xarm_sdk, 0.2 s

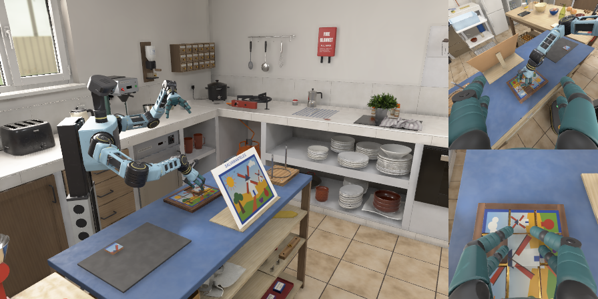R 543 -129 65, 47 35 -81, 66 -75 7, 24, tips 19 -22 129, 19 18 128, -19 33 131, -19 -33 131. L 464 85 436, 15 -80 -57, -99 -9 -13, 112, tips 19 66 131, 19 -66 131, -19 -66 131, -19 66 131. Base. Camera 389 -1820 848, 17 93 -32, 98 -18 -2
right.set_servo_cartesian([542.8, -129.1, 64.8, 175.3, -35.6, 44.1])
right.set_gripper_position(184)
right.move_thumb(18.6, -22.4, 129.4)
right.move_index(18.6, 17.9, 128.4)
right.move_middle(-18.6, 33.4, 131.1)
right.move_ring(-18.6, -32.8, 131.2)
left.set_servo_cartesian([464.2, 84.8, 436.4, -166.8, -53.8, -95.4])
left.set_gripper_position(850)
left.move_thumb(18.6, 66.1, 131.0)
left.move_index(18.6, -66.2, 131.0)
left.move_middle(-18.6, -66.2, 131.0)
left.move_ring(-18.6, 66.2, 131.0)
base.move(0.0, 0.0, 0.0)

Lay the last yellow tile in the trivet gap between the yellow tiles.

right.set_servo_cartesian([543.6, -128.1, 62.4, 175.7, -35.8, 44.3])
right.set_gripper_position(180)
right.move_thumb(18.6, -22.3, 129.4)
right.move_index(18.6, 18.1, 128.5)
right.move_middle(-18.6, 20.7, 128.6)
right.move_ring(-18.6, -20.0, 128.6)
left.set_servo_cartesian([464.3, 84.8, 436.3, -166.7, -53.9, -95.5])
base.move(0.1, -0.1, 0.0)
